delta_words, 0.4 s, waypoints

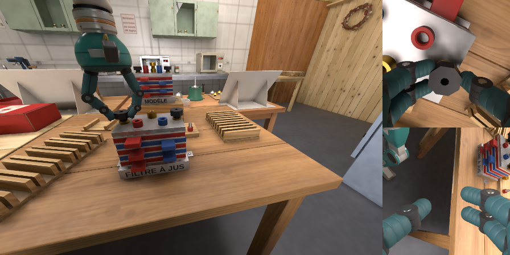R 285 -28 -29, -69 68 25, -28 -57 77, 30, tips 0 -24 145, 12 23 147, -12 23 146. L -164 101 281, 1 100 0, -83 1 -56, 23, tips 0 21 145, 12 -19 147, -12 -20 147. Base. Head 28 27. Camera 252, 0 45 89, 100 0 0

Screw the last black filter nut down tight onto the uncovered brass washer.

R right 0 open 1t500500500i500500500m500500500 L left 1 up 1 away 1 cw 2 open 5t500503500i500497500m500497500 B500500500 E499499
